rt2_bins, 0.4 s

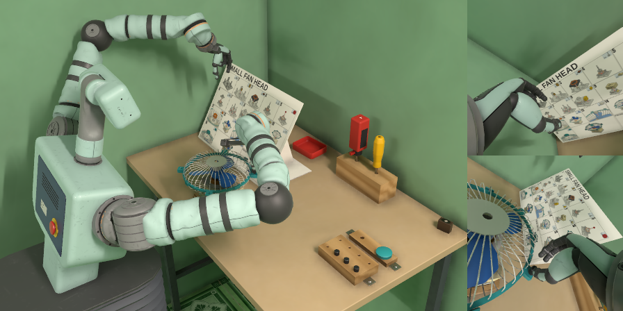R 556 -59 140, 0 0 -100, 69 73 0, 22, tips 14 23 104, 20 58 106, 6 59 106. L 627 220 312, 0 0 -100, -94 -34 0, 28, tips 13 -11 104, 12 -68 105, 5 -37 62. Base. Camera -167 -1153 1006, 43 73 -54, 84 -54 -5

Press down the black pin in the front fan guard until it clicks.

0 130 126 128 128 128 86 185 127 126 128 128 128 128 128 128 128 128 128 128 128 128 128 165 128 128 128 128 128 128 128 128 128 128 128 128
